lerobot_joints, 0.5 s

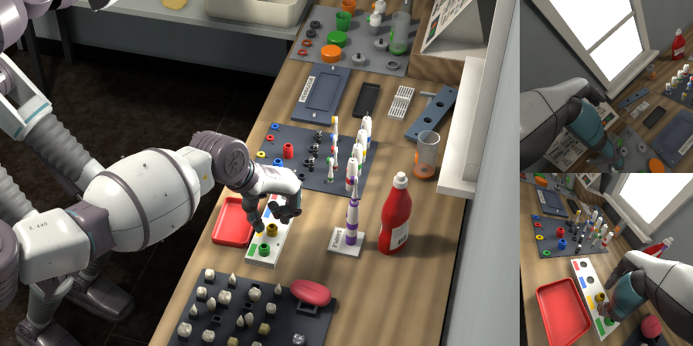R joints 115 40 -95 118 61 -51 29, 639 38 53, -2 -2 -100, 55 84 -3, 18, tips 22 31 153, 23 85 155, 9 54 91. L joints 20 66 56 113 77 -97 3, 513 653 318, 0 0 -100, -100 0 0, 119, tips 21 13 152, 30 -130 154, 6 -130 154. Torso joints 290. Camera 1278 -934 1269, -41 60 -68, 83 55 -2
{"right_j1.pos": 115.1, "right_j2.pos": 39.7, "right_j3.pos": -94.9, "right_j4.pos": 117.8, "right_j5.pos": 61.1, "right_j6.pos": -51.4, "right_j7.pos": 29.2, "right_grip.pos": 15, "right_thumb_x.pos": 21.6, "right_thumb_y.pos": 31.4, "right_thumb_z.pos": 153.0, "right_index_x.pos": 22.7, "right_index_y.pos": 85.4, "right_index_z.pos": 155.1, "right_middle_x.pos": 8.9, "right_middle_y.pos": 53.8, "right_middle_z.pos": 91.3, "left_j1.pos": 20.3, "left_j2.pos": 65.6, "left_j3.pos": 55.9, "left_j4.pos": 113.3, "left_j5.pos": 76.9, "left_j6.pos": -96.6, "left_j7.pos": 2.7, "left_grip.pos": 100, "left_thumb_x.pos": 21.4, "left_thumb_y.pos": 13.5, "left_thumb_z.pos": 151.9, "left_index_x.pos": 29.9, "left_index_y.pos": -129.6, "left_index_z.pos": 153.6, "left_middle_x.pos": 5.7, "left_middle_y.pos": -130.1, "left_middle_z.pos": 154.5, "t1.pos": 290.5}

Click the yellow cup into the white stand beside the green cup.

{"right_j1.pos": 115.0, "right_j2.pos": 42.8, "right_j3.pos": -94.6, "right_j4.pos": 121.1, "right_j5.pos": 61.0, "right_j6.pos": -51.7, "right_j7.pos": 29.1, "right_grip.pos": 15, "right_thumb_x.pos": 21.8, "right_thumb_y.pos": 31.1, "right_thumb_z.pos": 153.1, "right_index_x.pos": 22.6, "right_index_y.pos": 85.3, "right_index_z.pos": 155.1, "right_middle_x.pos": 8.9, "right_middle_y.pos": 54.8, "right_middle_z.pos": 92.7, "left_j1.pos": 20.3, "left_j2.pos": 65.6, "left_j3.pos": 55.9, "left_j4.pos": 113.3, "left_j5.pos": 76.9, "left_j6.pos": -96.6, "left_j7.pos": 2.7, "left_grip.pos": 100, "left_thumb_x.pos": 21.4, "left_thumb_y.pos": 13.5, "left_thumb_z.pos": 151.9, "left_index_x.pos": 29.9, "left_index_y.pos": -129.6, "left_index_z.pos": 153.6, "left_middle_x.pos": 5.7, "left_middle_y.pos": -130.1, "left_middle_z.pos": 154.5, "t1.pos": 290.5}
